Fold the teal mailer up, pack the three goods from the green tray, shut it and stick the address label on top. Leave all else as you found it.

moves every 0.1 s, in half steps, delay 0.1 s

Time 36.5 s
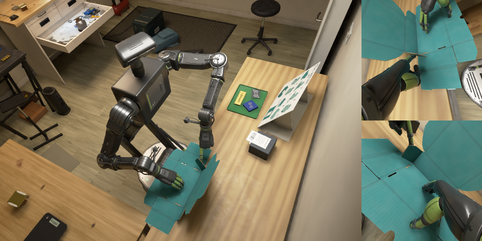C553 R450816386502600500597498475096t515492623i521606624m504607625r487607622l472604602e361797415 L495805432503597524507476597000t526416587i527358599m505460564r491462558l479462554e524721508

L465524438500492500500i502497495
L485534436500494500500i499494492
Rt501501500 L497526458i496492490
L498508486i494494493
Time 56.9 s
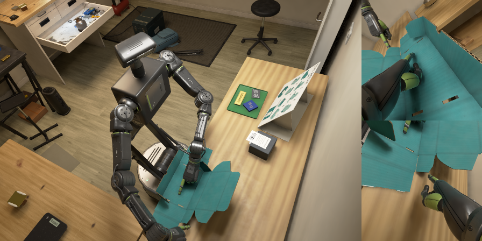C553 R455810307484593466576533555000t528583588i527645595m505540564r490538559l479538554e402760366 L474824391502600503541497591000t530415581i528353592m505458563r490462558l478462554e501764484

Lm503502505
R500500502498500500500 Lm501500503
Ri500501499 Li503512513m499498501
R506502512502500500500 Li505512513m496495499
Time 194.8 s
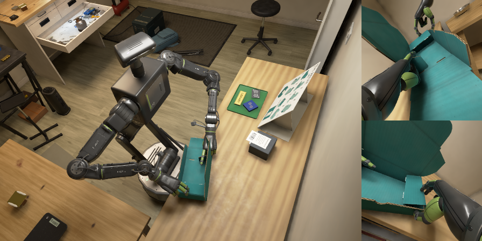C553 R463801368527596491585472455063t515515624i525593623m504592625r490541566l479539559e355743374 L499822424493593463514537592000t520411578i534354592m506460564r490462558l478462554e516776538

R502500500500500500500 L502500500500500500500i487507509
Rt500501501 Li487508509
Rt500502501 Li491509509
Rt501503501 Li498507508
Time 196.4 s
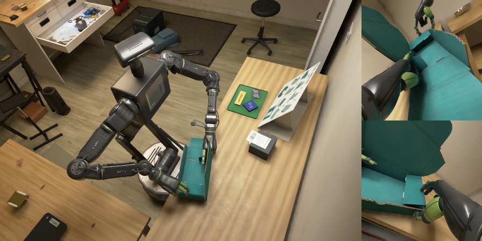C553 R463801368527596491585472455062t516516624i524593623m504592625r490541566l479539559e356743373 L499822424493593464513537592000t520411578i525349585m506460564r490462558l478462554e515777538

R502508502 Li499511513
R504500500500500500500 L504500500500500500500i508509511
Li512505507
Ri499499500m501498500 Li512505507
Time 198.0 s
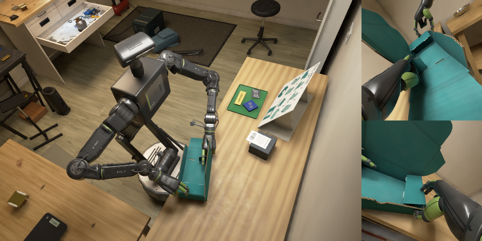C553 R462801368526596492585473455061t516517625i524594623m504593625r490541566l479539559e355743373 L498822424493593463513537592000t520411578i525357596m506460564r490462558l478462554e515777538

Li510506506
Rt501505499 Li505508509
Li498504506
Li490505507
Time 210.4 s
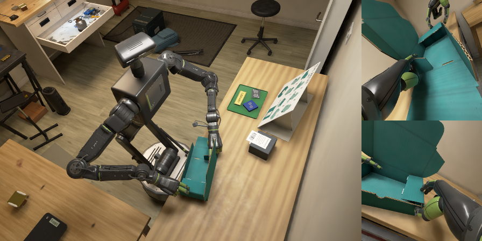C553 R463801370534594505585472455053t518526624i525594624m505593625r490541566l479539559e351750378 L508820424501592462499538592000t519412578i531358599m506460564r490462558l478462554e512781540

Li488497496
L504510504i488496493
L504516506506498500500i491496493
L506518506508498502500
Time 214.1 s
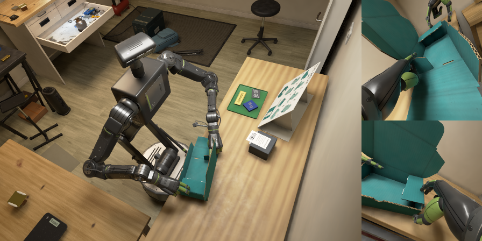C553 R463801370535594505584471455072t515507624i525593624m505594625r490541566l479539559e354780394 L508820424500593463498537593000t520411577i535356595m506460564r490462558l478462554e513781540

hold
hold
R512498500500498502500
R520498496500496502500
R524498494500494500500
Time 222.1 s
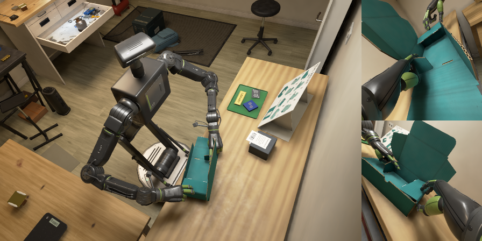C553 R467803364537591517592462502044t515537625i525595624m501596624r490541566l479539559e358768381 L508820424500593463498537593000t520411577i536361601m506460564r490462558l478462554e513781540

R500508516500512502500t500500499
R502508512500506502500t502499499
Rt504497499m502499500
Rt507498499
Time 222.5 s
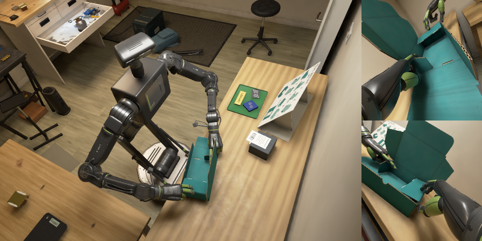C553 R467803365539591514592461496045t513536624i525595624m502596624r490541566l479539559e356768382 L508820424500593463498537593000t520411577i536361601m506460564r490462558l478462554e513781540

Rt509501499
R500506510500498502500t511507497
R498504510498498496500
R498502508494500488500
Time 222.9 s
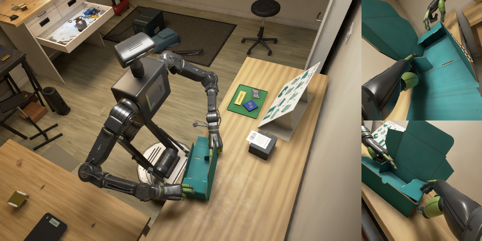C553 R467804365541590513591459497045t517536622i526596624m503596624r490541566l479539559e355769384 L508820424500593463498537593000t520411577i537361601m506460564r490462558l478462554e513781540

R498500506492502484500t498505501
R500498506492502482500t497509501
R500496506492502480500t496513499
R500496504492502480500t499512498
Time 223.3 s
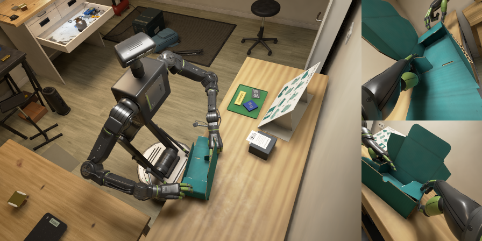C553 R466803366553585507585447499038t513542624i525595624m503595624r490541566l479539559e354777392 L508820424500593463498537593000t520411577i537361601m506460564r490462558l478462554e513781540

R500498502492498486500t503506498
Rt506496500
Rt509483502
Rt511483502
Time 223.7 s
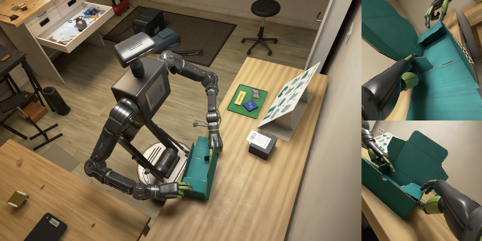C553 R467803365558581505581442502040t516541623i525595624m503595624r490541566l479539559e354782396 L508820424500593463498537593000t520411577i537361601m506460564r490462558l478462554e513781540

R500498502500500500500t509484500 L500498502500500500500
Rt504490499
Rt496502498 Li489492492
Rt490510497 L500504502i489488487
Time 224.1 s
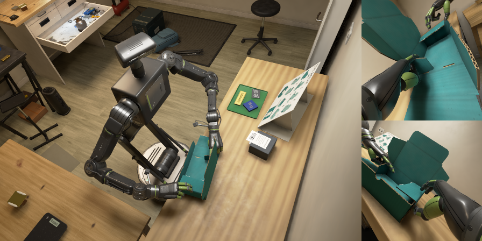C553 R467803365558581505581442502054t521527623i525595624m503595624r490541566l479539559e354782396 L508820424500593462497538593000t520411577i535362602m506460564r490462558l478462554e513781540

Rt487511497 Li489488486
Rt488508497 Li488492488
R500498504498498498500t492505497 L498500504i490498496
R500496506494492496500t498503498 L496506504502502498500i496505507
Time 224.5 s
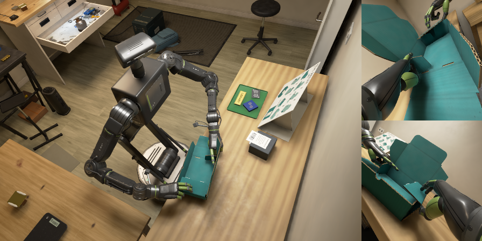C553 R467803365558581505581441503044t505537620i525595624m503595624r490541566l479539559e354782396 L508821424500593463498537593000t520411577i518349585m506460564r490462558l478462554e513781540

R500496504494492496500t506502499 Li507509513
Rt513501500 L498504504i511510514
R500498502500498500500t516500501 Li511512514
Rt514500500 L502506504i511513512
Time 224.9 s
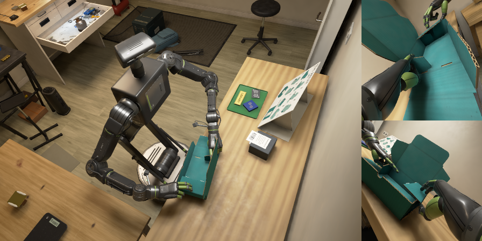C553 R466803366559580505580440507044t516537620i525595624m503595624r490541566l479539559e355783397 L508821424500593463499537593000t520411578i528357597m506460564r490462558l478462554e513781540

Rt512500500 Li508512510
Rt507501499 L500498502500500500500i503507506
Rt501503499 Li495499500
Rt493504499 Li488495496
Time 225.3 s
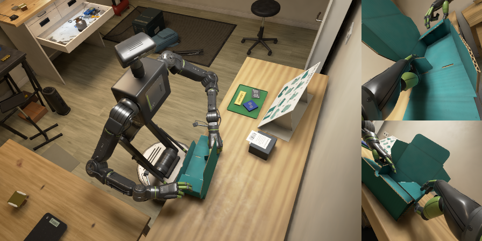C553 R466803365559580506580440508045t524535620i525595624m503595624r490541566l479539559e355783397 L508820424500593462498538593000t520411578i533364603m506460564r490462558l478462554e513781541

Rt487504499 L498502502
Rt485505498
Rt489505497
Rt496504497 L500504502
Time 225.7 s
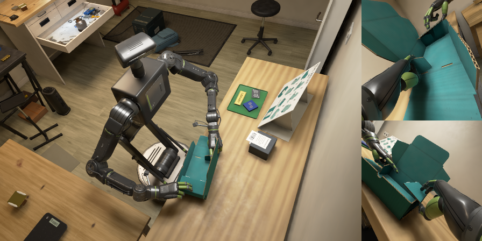C553 R467803366559580506580440508041t507540618i525595624m503595624r490541566l479539559e355783397 L508820424500593462499538593000t520411577i523359599m506460564r490462558l478462554e512781541

R500496502498498500500t504502499 L500508502504500500500
R500496502496494498500t511501500 L500512504
R500498502492488494500t515501500
R502498502490482492500t514501499
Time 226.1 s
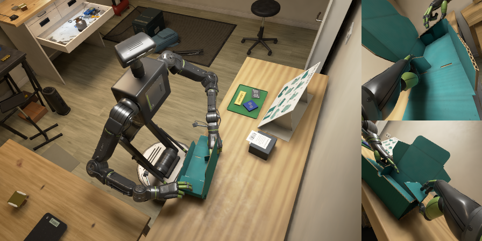C553 R466803366560580506579440512040t513541618i525595624m503595624r490541566l479539559e356784397 L508821424500593463499537593000t520411577i523358597m506460564r490462558l478462554e513781540

R502498502488480492500t512501499 L502508504504498500500i506499500
R502498502490484494500t506501499 Li509500501
R502498502494492496500t499501500 L502508504i511502502
R502498504t492503499 Li507506507
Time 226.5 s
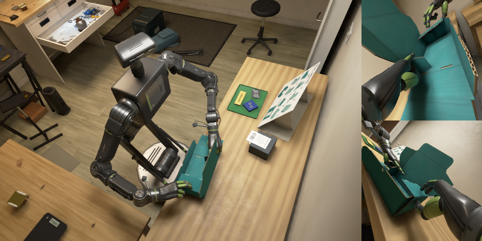C553 R467803366564577508573437526041t525540618i525595624m503595624r490541566l479539559e360787397 L508820424501593463498537593000t520411577i531353593m506460564r490462558l478462554e512781540

Rt487504498 Li501504505
Rt486505497 Li494501502
Rt495502499
Rt502500500
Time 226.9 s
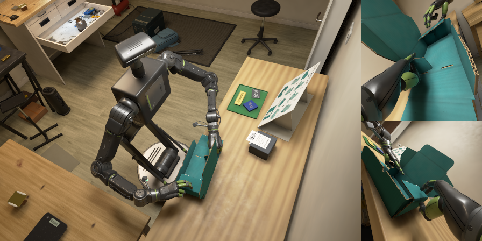C553 R467803366564577508573437526037t510544616i525595624m503595624r490541566l479539559e360787397 L508820424500593463498537593000t520411577i530353593m506460564r490462558l478462554e512781540

R498500500t506499501
R498500500
hold
hold
R504494494502490500500t500491504i498489501m503494501
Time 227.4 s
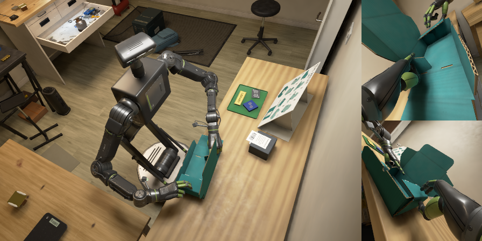C553 R467803366564577508573437526038t516543617i525595624m503595624r490541566l479539559e360787397 L508821424501593463498537593000t520411577i529353592m506460564r490462558l478462554e512781540

R508490486502480502500t499478508i498482502m503487502
R510488482502478502500i499483501m502487501
R508488482504478500500i500487500m501488500
R508488482504478500500i500495500m500488500
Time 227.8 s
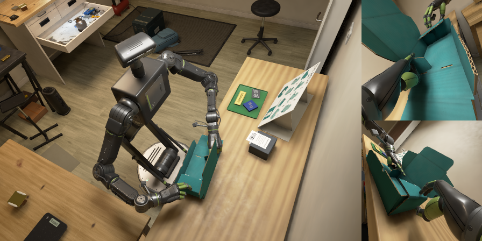C553 R468802363562577516570437533042t515525624i524579625m506584626r490541566l479539559e365785391 L508821424501593463498537593000t520411577i529353592m506460564r490462558l478462554e512781540

R510488482502478502500i500496500m500495500
R510490484502478502500m500495500
R508492486502478502500t501504499i500498500m500499499
R508494488500478502500t501500500m500498500
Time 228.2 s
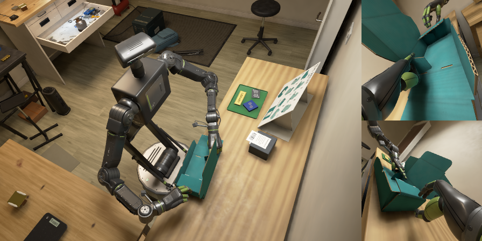C553 R470800359557577530563436544037t515521625i524572625m506574625r490541566l479539559e378782381 L508821424501593463498537593000t520411577i529353592m506460564r490462558l478462554e512781540

R508496490498478502500t500499500
R508500494498480504500i500501500
R508502496496480504500
R508504496496478504500
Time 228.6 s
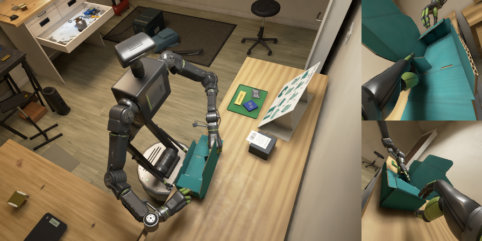C553 R471800357549578538556438554036t515521624i524572625m506573625r490541566l479539559e388779376 L508821424501593463498537593000t520411577i529353592m506460564r490462558l478462554e512781540

R508504496496478504500
R508504496496478504500
R508502498496480506500
R504500500496488504500
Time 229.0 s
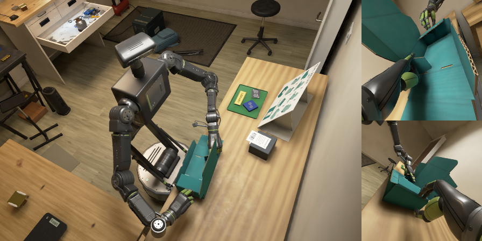C553 R473802356540580544548441564037t515521624i524573625m506573625r490541566l479539559e400775373 L508821424501593463498537593000t520411577i529353592m506460564r490462558l478462554e512781540

R500498502
hold
hold
hold
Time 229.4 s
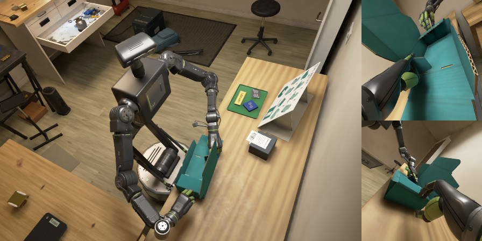C553 R473802356537581544547442567037t515521624i524573625m506573625r490541566l479539559e400775373 L508821424501593463498537593000t520411577i529353592m506460564r490462558l478462554e512781540

hold
hold
R502496504
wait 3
R502498506504500504500
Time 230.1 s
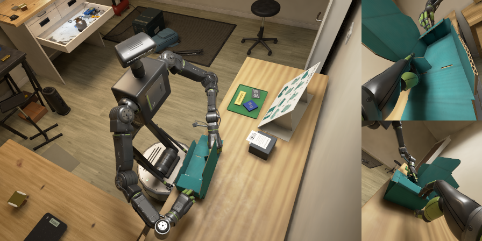C553 R473802356537581544547442567037t515521624i524573625m506573625r490541566l479539559e401775373 L508821424501593463498537593000t520411577i529353592m506460564r490462558l478462554e512781540

R506500510506500506500
R508500514506500506500
R508502512506502506500
R506506512504500504500
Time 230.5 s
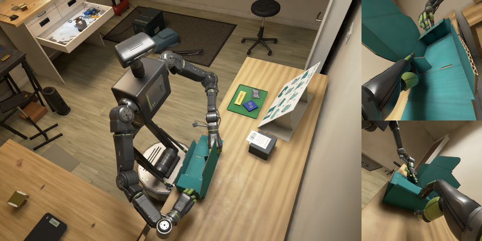C553 R474802358534581548550441564036t515521624i524571625m506573625r490541566l479539559e402775373 L508821424501593463498537593000t520411577i528353592m506460564r490462558l478462554e512781540

R504508512
R502508508
Ri500501501
hold
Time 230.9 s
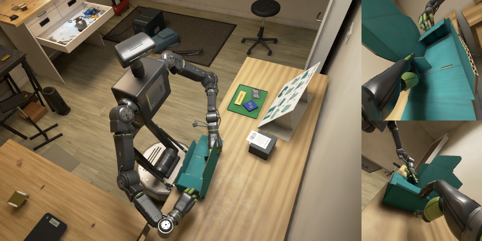C553 R475803359534580549550440563037t515521624i524572625m506573625r490541566l479539559e403776373 L508821424501593463498537593000t520411577i528352592m506460564r490462558l478462554e512781540

hold
R502504506 Lt500511521i498502502
Lt505520530i496501502
Lt505523531i496500500
Lt507524522i497498497
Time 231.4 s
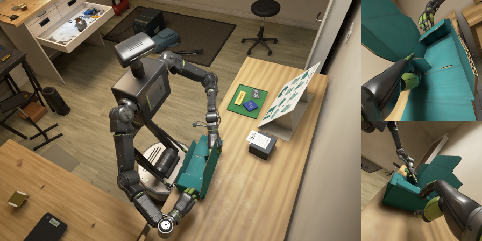C553 R475803359534580549549440563036t515521624i524572625m506573625r490541566l479539559e403776373 L508821424501593463499537593006t523427604i526352592m506460564r490462558l478462554e512781540

Lt499499499i500498497
Lt496488488i502499498
Lt494482482i504501501
Ri501502500 Lt498490488i504504505
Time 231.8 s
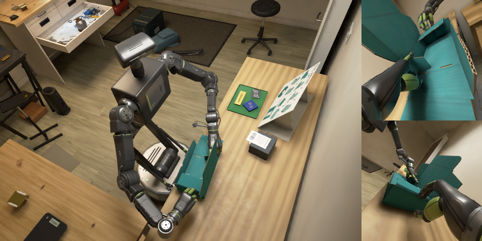C553 R475803359534580549549440563036t515521624i524572625m506573625r490541566l479539559e403776373 L508821424501593463499537593003t521423599i527350588m506460564r490462558l478462554e512781540

Lt500496495i504504506
Li502504506
Li499503504
Ri500502501 Li495503504
L500508504i493502503
